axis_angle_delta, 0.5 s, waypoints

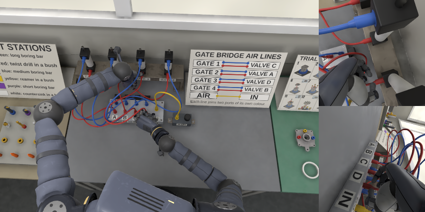R 537 43 59, 91 1 -42, 2 100 6, 7, tips 17 31 106, 18 63 108, 7 43 74, -10 40 66, -21 39 61. L 684 82 135, 43 -63 -65, 7 -70 71, 7, tips 17 -31 106, 18 -63 108, 6 -43 74, -10 -41 65, -22 -39 62. Base. Camera 82 -48 1191, 40 2 -92, 5 -100 0

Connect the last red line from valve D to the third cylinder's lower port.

right position: -6.6 0.1 1.9; rotation: -0.41 0.91 -0.01 0.4; gripper: 0.8; thumb: 0.0 0.0 0.0; index: 0.0 0.0 0.0; middle: 0.0 0.0 0.0; ring: 0.0 0.0 -0.1; little: 0.0 0.0 -0.1
left position: -3.7 3.7 9.8; rotation: 0.85 0.49 -0.21 0.6; gripper: 0.7; thumb: 0.0 0.0 0.1; index: 0.0 0.0 -0.1; middle: 0.0 0.0 0.0; ring: 0.0 0.1 0.1; little: 0.1 0.0 -0.2
base: 0.0 0.0 0.0
